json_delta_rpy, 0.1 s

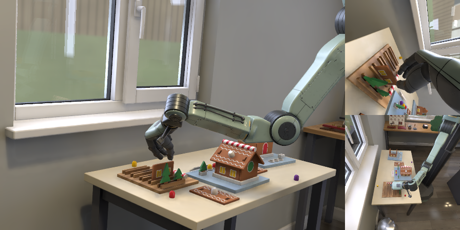R 656 -29 109, -31 -48 -82, 81 -59 4, 17, tips 19 38 149, 31 74 150, 8 74 150, -13 48 80. Base. Camera 524 1464 501, 8 -98 -17, -99 -9 8

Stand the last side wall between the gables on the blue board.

{"arm": {"position": {"x": -0.8, "y": -0.7, "z": -2.2}}}
